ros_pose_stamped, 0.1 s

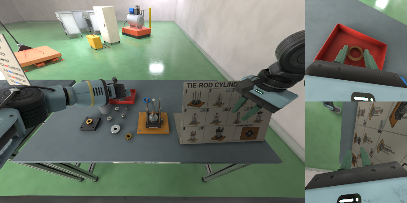R 417 -310 220, 1 1 -100, 90 43 1, 26. L 732 213 27, 68 18 -71, 25 -97 0, 48. Base. Head 0 45. Camera 191 0 504, 71 0 -71, 0 -100 0
right_pose: {position: {x: 0.4173, y: -0.3096, z: 0.2200}, orientation: {x: 0.534, y: 0.845, z: 0.004, w: 0.000}}
right_gripper: {position: 0.0261}
left_pose: {position: {x: 0.7324, y: 0.2132, z: 0.0270}, orientation: {x: -0.916, y: -0.117, z: -0.380, w: 0.051}}
left_gripper: {position: 0.0482}
base: {forward: 0.0000, left: 0.0000, turn_left: 0.000}
head: {pan: 0.005, tilt: 0.786}

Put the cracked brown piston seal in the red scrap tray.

right_pose: {position: {x: 0.4172, y: -0.3096, z: 0.2202}, orientation: {x: 0.534, y: 0.845, z: 0.004, w: 0.001}}
left_pose: {position: {x: 0.7323, y: 0.2131, z: 0.0272}, orientation: {x: -0.916, y: -0.117, z: -0.380, w: 0.051}}
left_gripper: {position: 0.0422}
base: {forward: 0.0000, left: -0.0001, turn_left: 0.000}
